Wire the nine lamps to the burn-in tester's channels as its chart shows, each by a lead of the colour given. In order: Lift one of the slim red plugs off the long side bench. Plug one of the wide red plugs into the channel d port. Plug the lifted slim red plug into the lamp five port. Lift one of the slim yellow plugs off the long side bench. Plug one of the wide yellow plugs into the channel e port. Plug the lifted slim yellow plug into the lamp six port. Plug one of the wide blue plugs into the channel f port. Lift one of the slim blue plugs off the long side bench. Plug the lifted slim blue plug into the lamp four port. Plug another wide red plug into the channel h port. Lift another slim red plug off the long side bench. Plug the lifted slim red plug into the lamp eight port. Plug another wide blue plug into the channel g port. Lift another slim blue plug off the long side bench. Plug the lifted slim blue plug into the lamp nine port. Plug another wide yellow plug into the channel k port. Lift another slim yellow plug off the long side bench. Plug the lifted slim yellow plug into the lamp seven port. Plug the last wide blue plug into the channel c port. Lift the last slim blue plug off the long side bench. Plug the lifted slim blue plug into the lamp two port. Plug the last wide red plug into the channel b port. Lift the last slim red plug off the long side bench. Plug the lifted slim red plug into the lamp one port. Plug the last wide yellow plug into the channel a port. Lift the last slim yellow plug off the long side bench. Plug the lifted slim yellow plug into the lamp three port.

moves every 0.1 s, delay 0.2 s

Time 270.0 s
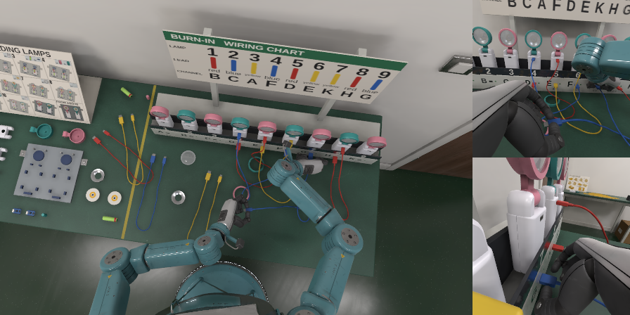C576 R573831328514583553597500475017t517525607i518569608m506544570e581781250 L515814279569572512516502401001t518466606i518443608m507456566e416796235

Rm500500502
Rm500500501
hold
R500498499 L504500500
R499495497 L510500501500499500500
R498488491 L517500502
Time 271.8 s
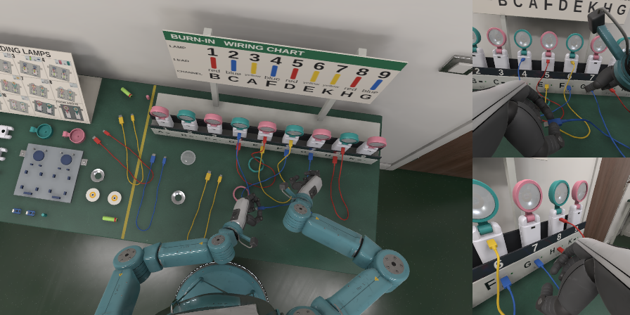C576 R558814306469579553589504545009t518530606i518564607m506544574e610764227 L525814280569571513517501402001t518466606i518443608m507456566e426796236

R485490481503473502500
R485491482503473503500
R485491482502473503500
R485490483502473503500
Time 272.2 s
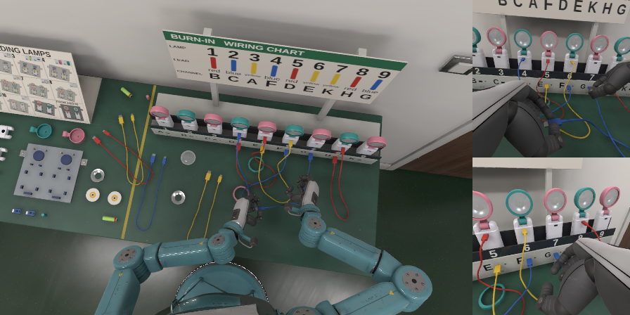C576 R550810298448576539564504577009t518530606i518564607m506543574e616752217 L525814280569571513517501402001t518466606i518443608m507456566e426796236

R485491483502472503500
R485492483502472502500
R485492484502474502500
R486493487502478503500
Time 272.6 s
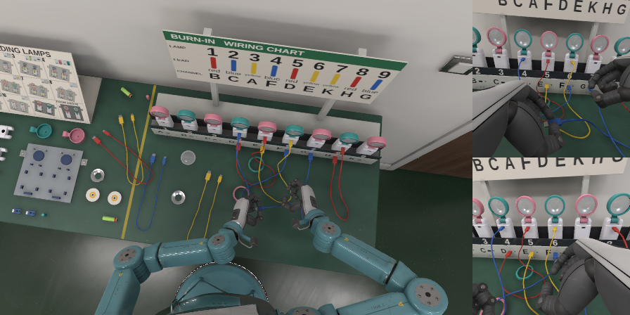C576 R543806289434573516528503596009t518530606i518564607m506543574e618743212 L525814280569571513517502402001t518466606i518443608m507456566e426796236

R487496489502481502500
R487502491502485501500
R486509493501490501500
R487513495500494501500
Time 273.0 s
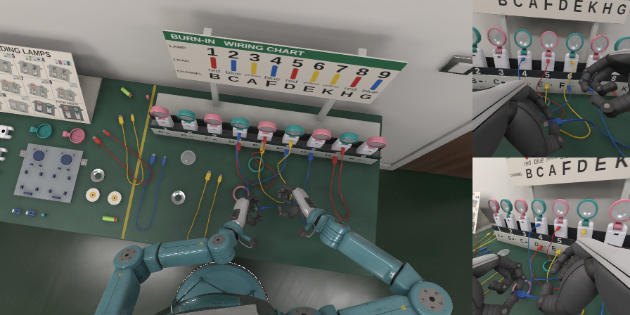C576 R537804283430571497497501600009t518530606i518564607m506543574e618743212 L525814280569571513517502402001t518466606i518443608m507456566e426796236

R490512497
R494508499
hold
hold
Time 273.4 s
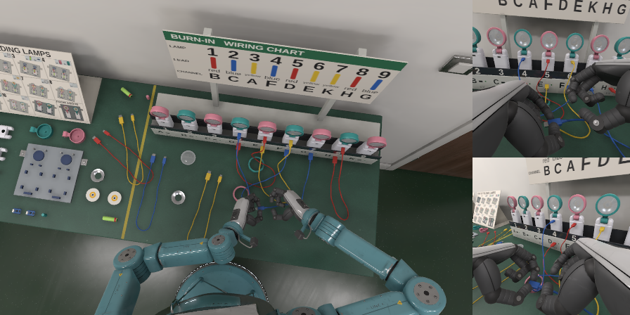C576 R532809281430571492489500599009t518530606i518564607m506543574e617748215 L525814280569571513517502402001t518466606i518443608m507456566e426796236

hold
R498503500
R495506499
R492509499
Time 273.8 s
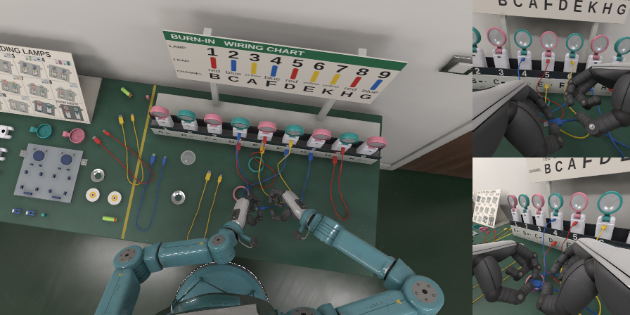C576 R531809281430571492489500599009t518530606i518564607m506543574e617749215 L525814280569571513517502402001t518466606i518443608m507456566e426796236

R490510499
R490510499
R492508499
R494506499
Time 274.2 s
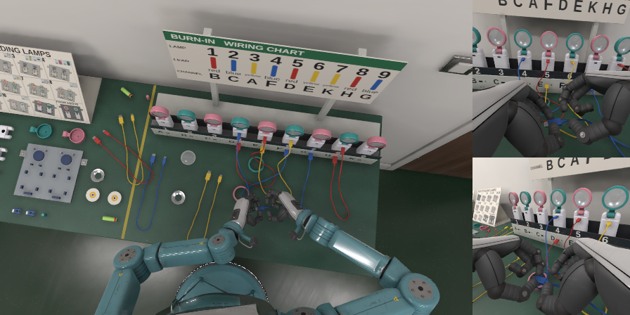C576 R528813280430571492489500599009t518530606i518564607m506543574e616754216 L525814280569571513517502402001t518466606i518443608m507456566e426796236

R496504499
hold
hold
hold
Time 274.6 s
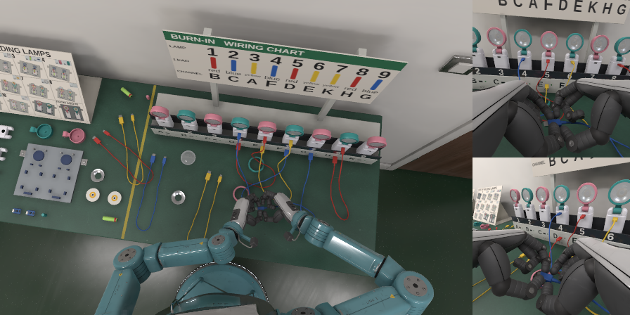C576 R526815280430571492489500599009t518530606i518564607m506543574e615757217 L525814280569571513517502402001t518466606i518443608m507456566e426796236

Rt500504500i500496500
hold
Rt500504500i500496500
Ri500495500
Rt500502500
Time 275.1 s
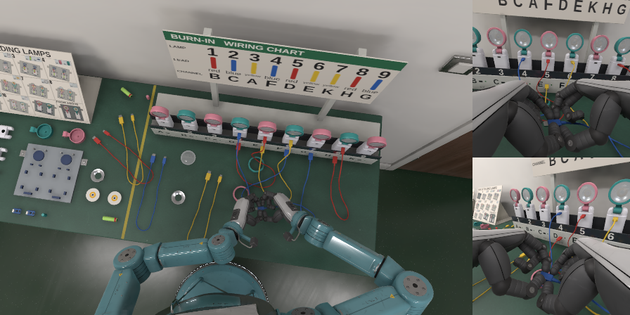C576 R526815280430571492489500599005t518533606i518561607m506543574e615757217 L525814280569571513517502402001t518466606i518443608m507456566e426796236

Rt500498500i500499500
Rt501502498i501496498m500500499
Rt501506496i501493496m500500497
Rt501509496i502491496
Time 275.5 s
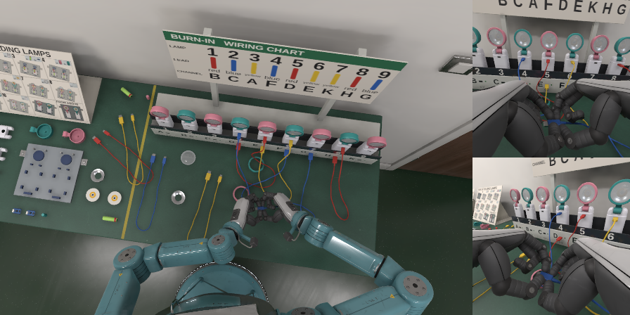C576 R526815280430571492489500599003t517533607i518559608m506543574e615757217 L525814280569571513517502402001t518466606i518443608m507456566e426796236

Rm500500497
Rm500500497
Rm500500497
Rm500500497
